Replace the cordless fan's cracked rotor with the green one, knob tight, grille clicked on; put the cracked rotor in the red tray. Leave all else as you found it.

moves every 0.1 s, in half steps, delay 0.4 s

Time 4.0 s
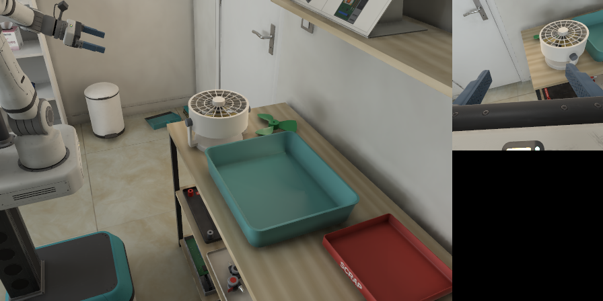C534 R388615584588540526524511404110e345555484

hold
B500500498
B500500493
B500500485
B500500474
R502500500 B500500464
B500500453
B500500444
B499501435
R500500498 B499501426
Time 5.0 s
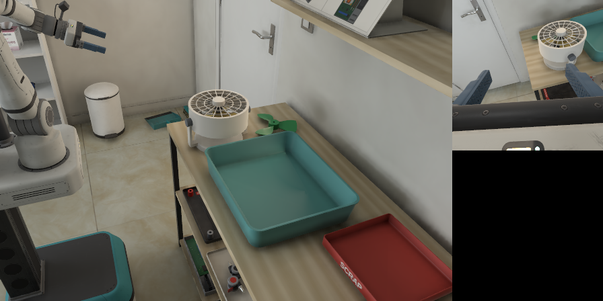C534 R391615582588540524521511403110e344555483

B499501418
B499501409
R500500500 B500502402
B501501395
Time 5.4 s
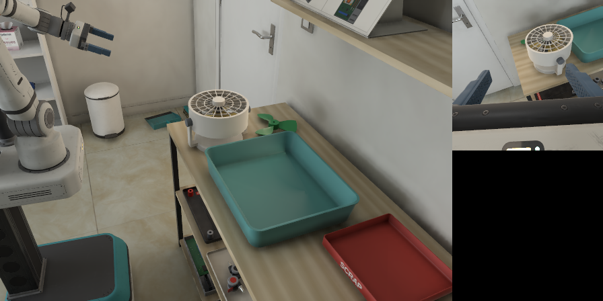C534 R399615575591540514510511401110e341556481

B500504391
B499505387
B502501387
B502503384
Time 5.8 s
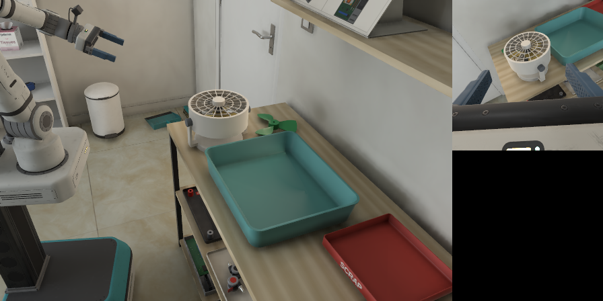C534 R410615559592540497492511401110e335556478

B497509392
B500504399
B501502397
B499508400
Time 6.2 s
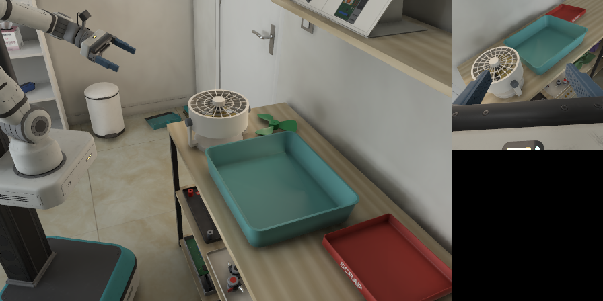C534 R423616531586541470462512408110e326556477

B500505399
R501500494500502500500 B501503397
B499508402
B500507408
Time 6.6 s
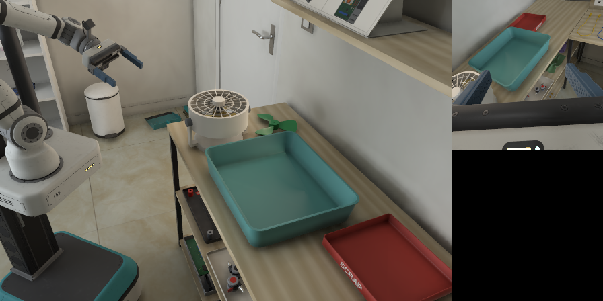C534 R425615511578540452444512418110e319556479

R500500502 B502503413
B500508418
B500508426
B504504433
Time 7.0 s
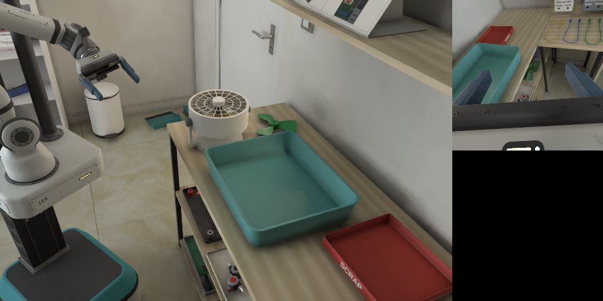C534 R422615491564539434425511434110e312555481

B503507436
B503509442
R503500510 B503507449
B502507453
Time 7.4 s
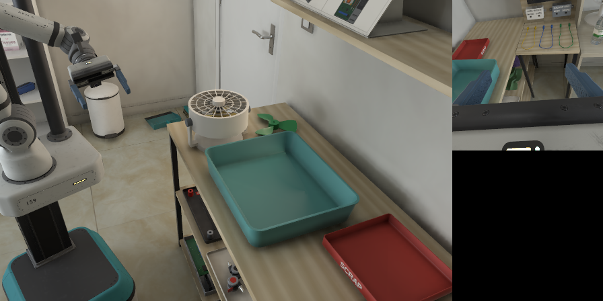C534 R416615471549540422414511451110e307555485

B502509463
B503508472
B502508479
R500500500500498500500 B502508489
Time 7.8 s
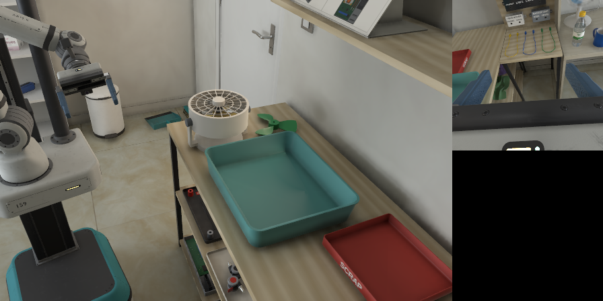C534 R410615459539540417408512462110e304555488

B504508500
R500500500 B507508510
B511508522
R502500502 B514508534
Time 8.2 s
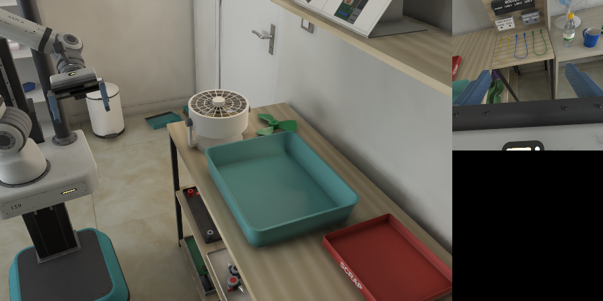C534 R408615456535540415406511467110e303555489

B516508544
B519508552
B522508558
R502500500 B524507564
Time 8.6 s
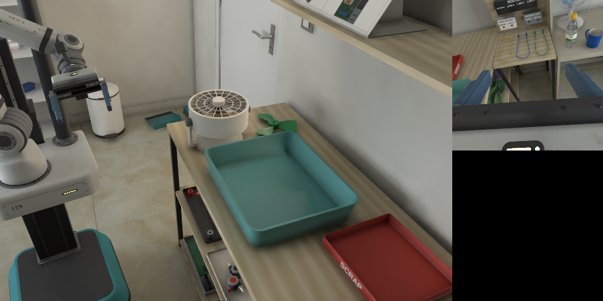C534 R411615456539540417408511463110e306555484

B525506569
B527506575
B529506583
R502502502 B530506589
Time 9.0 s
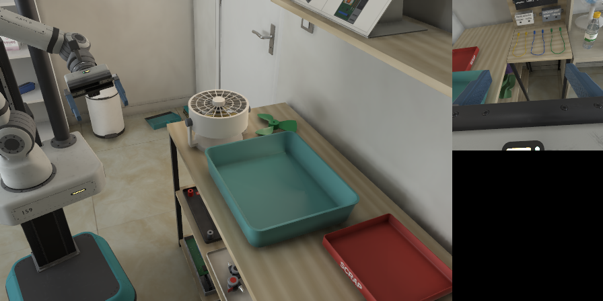C534 R423615463550540423414511450110e316555474

B531506595
R500500502 B532506600
B532505601
B531504603
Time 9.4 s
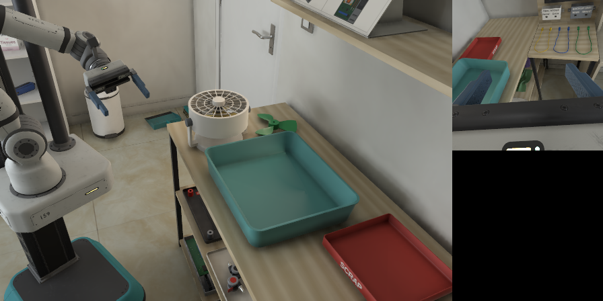C534 R437615473564540435426511434110e329555463

B532506606
B533507602
B529502593
R487494492 B529504593
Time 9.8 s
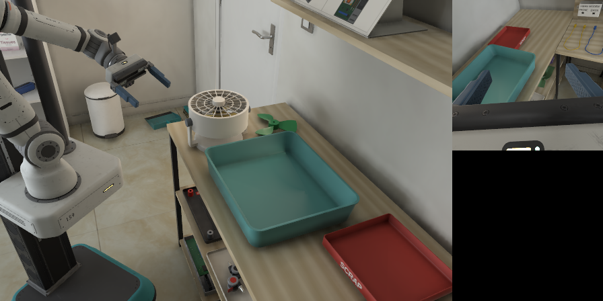C534 R449616489578540452443511418110e348555454

B530508584
B525502571
B522501570
B522505562
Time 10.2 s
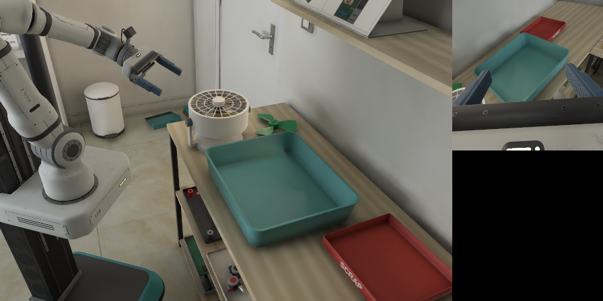C534 R456615508588539474467512406110e369555450

B518502555
R497498492 B515501550
B513503543
B509503537
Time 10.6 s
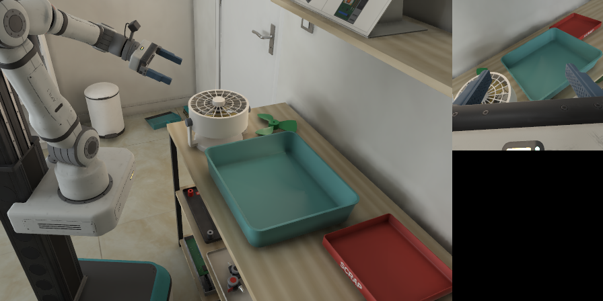C534 R460615527592540493487512401110e386555450

B506502529
B504503520
R504502503
hold
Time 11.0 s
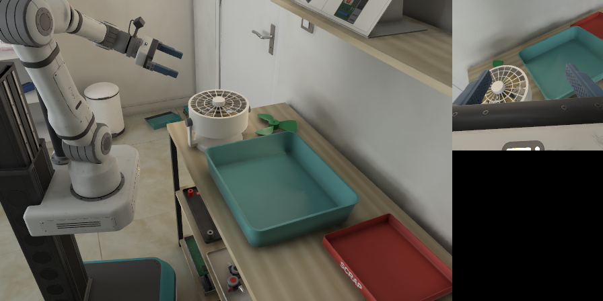C534 R462616538592540503499511401110e395555451

hold
hold
hold
hold
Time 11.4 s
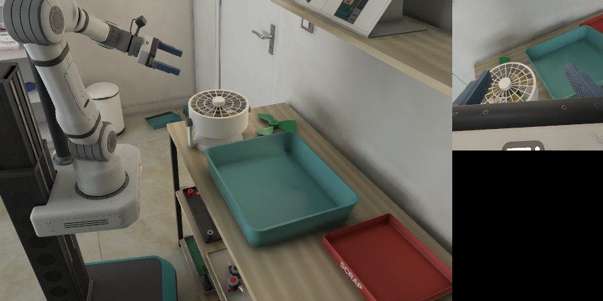C534 R461616540591540507503511401110e397555451

hold
hold
R502502502500500500460 B500500500
R509510509498498504460
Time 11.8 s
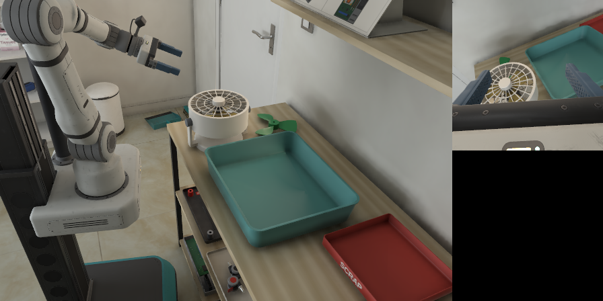C534 R461615540591540507503511401110e397555451

R520522520495494511460
R532538534494492517464
R544550545493488523500
R551560552489486527500
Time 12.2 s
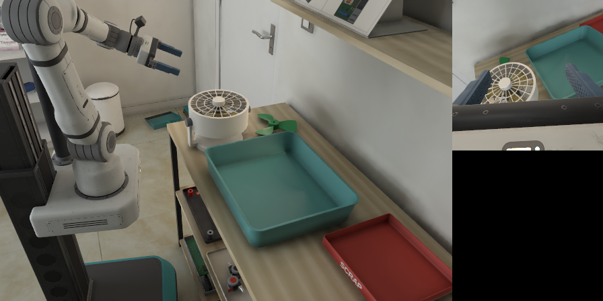C534 R462616541591541507503511401104e396555452

R553562554489484529500
R555564556489484529500
R555564558489484529500
R555564558491484529500
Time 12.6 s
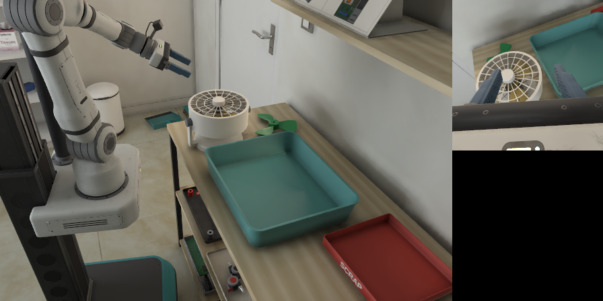C534 R470626550582556511509506401068e394552465

R553562556491484529500
R548556549491486527500
R541548543493488523500
R530534531494492517500
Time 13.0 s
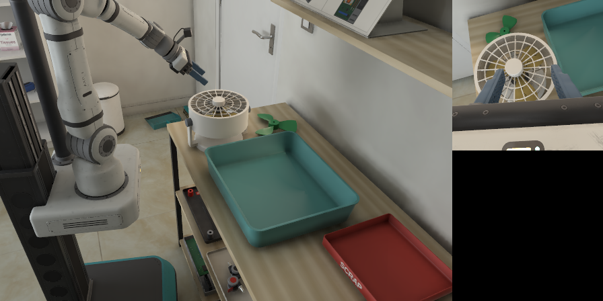C534 R482640562567573515520502402068e402551484

R519522520497494510500
R507510509
R502502502
R500498500500500500500
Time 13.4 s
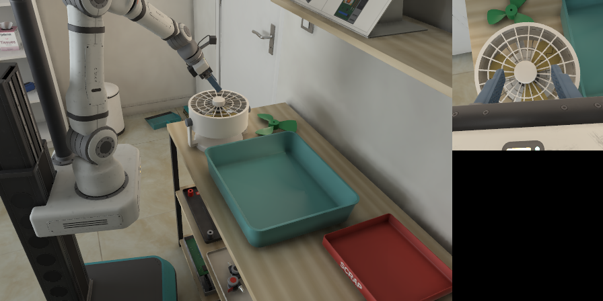C534 R491651571551585515528500404068e413553498

hold
R500500500
R500502500
R500514500
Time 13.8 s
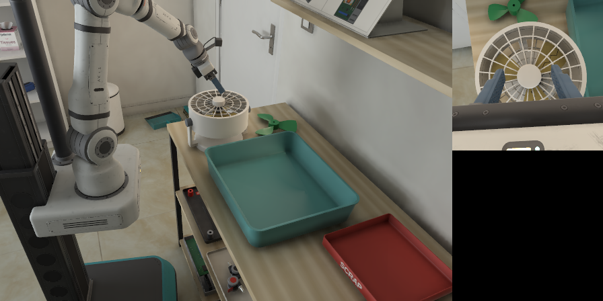C534 R492652572549586515529500404068e415554500

R500526500498500500500
R500540500
R500548500
R500544500
R500532500
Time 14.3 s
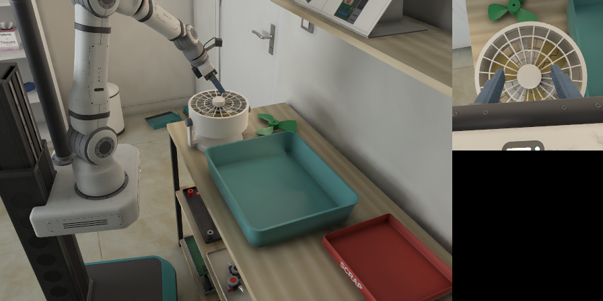C534 R492655572549586515529500404068e416554501

R498522498
R498516500
R500508500
hold
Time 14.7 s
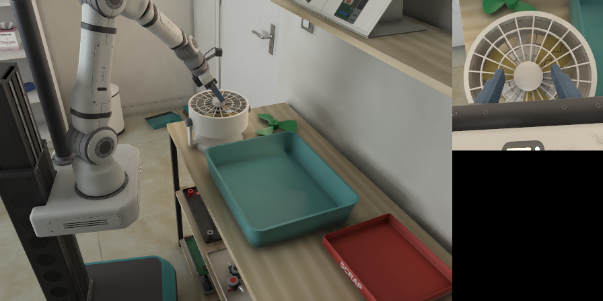C534 R492663572549586515529500404068e419556506

hold
R500500500500500500460
R500500500500500500460
R500500500500500500460
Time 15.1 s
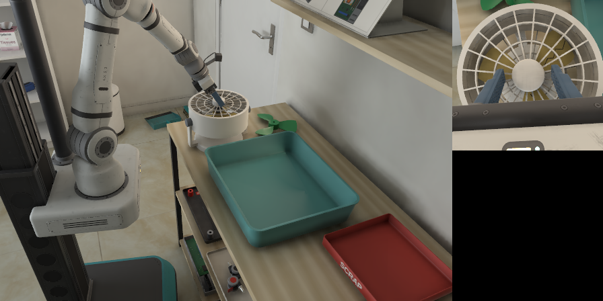C534 R492666572549586515529500404068e420556507

R500500500500500500460
R500500500500500500460
R500500500500500500490
R500500500500500500490
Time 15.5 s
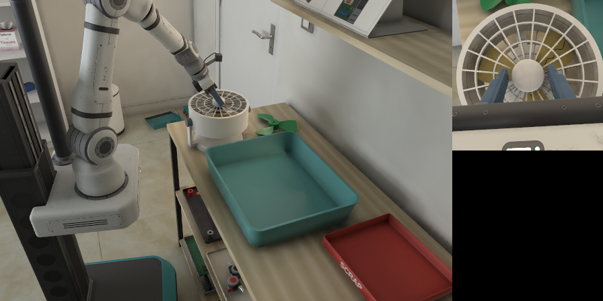C534 R492666572549586515529500404046e420556507

R500500500500500500490
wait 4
R500490500
R500478498
R505456491500504500500
R514448478500508500500
R532462448500512500500
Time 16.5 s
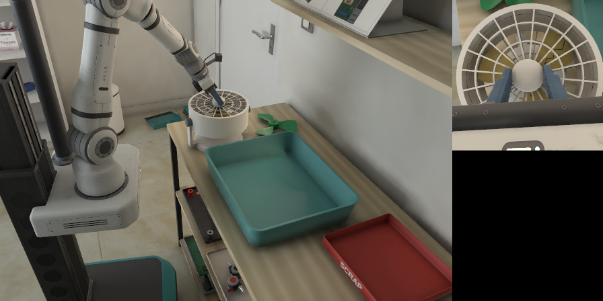C534 R492666572549586515529500404045e420556507

R549482418500516500500
R559498404500518500500
R561504402500518500500
R559508402500518498500
